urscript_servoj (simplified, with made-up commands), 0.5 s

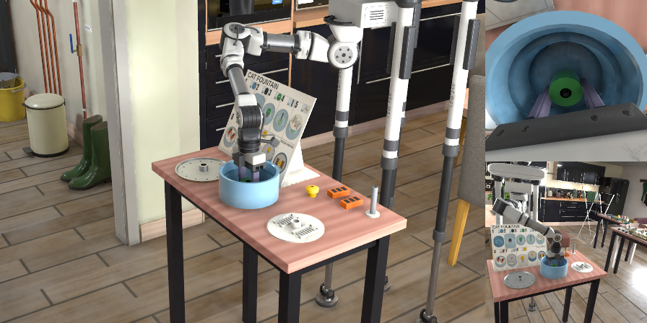R joints 24 99 -113 106 -87 65 -110, 677 201 836, 0 0 -100, -17 99 0, 53. Torso joints 682. Base. Camera 1495 1881 1763, -39 -82 -41, -91 42 1
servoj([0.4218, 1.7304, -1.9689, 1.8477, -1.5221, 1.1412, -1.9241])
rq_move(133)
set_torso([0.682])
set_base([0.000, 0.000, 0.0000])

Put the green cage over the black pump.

servoj([0.4130, 1.7393, -1.9886, 1.8447, -1.5169, 1.1193, -1.9231])
rq_move(146)
